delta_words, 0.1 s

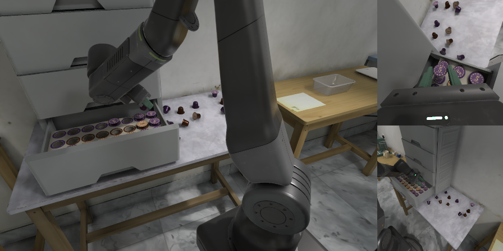R -150 352 651, 24 78 58, 73 25 -64, 36. Base. Camera 536, 0 57 82, 100 1 0

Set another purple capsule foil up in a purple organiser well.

R left 43 down 7 near 1 tipnear 1 ccw 12 tipright 10 close 2 B500500500
